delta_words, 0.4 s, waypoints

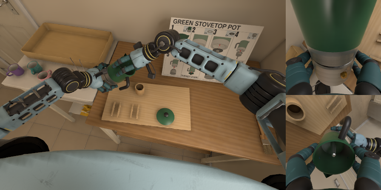R -76 466 376, -71 70 8, -58 -51 -63, 73, tips 19 -44 131, 19 45 131, -19 46 131, -19 -44 131. L -162 549 384, 43 71 55, 34 44 -83, 86, tips 19 50 131, 19 -52 131, -19 -54 131, -19 53 132. Base. Head 8 62. Camera 674, 0 88 47, 100 0 0

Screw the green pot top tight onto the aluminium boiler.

R right 4 up 4 near 1 tipnear 30 cw 30 tipleft 5 close 15t499531494i501450486m501450486r501549485 L left 1 tipaway 0 close 15t500468497i500553490m500554492r500447491 B500500500
